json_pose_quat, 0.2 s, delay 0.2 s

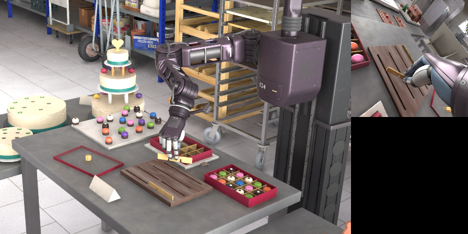R 526 64 71, 1 1 -100, 82 57 1, 0, tips 13 31 105, 19 43 106, 6 46 105, -8 34 54, -18 33 48. Base. Camera 1372 1408 828, -49 -79 -37, -85 52 3
{"arm": {"position": [0.526, 0.064, 0.071], "rotation": [0.000, 0.463, 0.886, 0.007], "gripper": 0.000, "thumb": [0.013, 0.031, 0.105], "index": [0.019, 0.043, 0.106], "middle": [0.006, 0.046, 0.105], "ring": [-0.008, 0.034, 0.054], "little": [-0.018, 0.033, 0.048]}, "base": [0.000, 0.000, 0.000]}

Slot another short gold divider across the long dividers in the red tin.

{"arm": {"position": [0.492, 0.016, 0.071], "rotation": [-0.006, 0.323, 0.946, 0.013], "thumb": [0.014, 0.035, 0.104], "index": [0.020, 0.044, 0.105], "middle": [0.005, 0.045, 0.105], "ring": [-0.008, 0.034, 0.053]}}
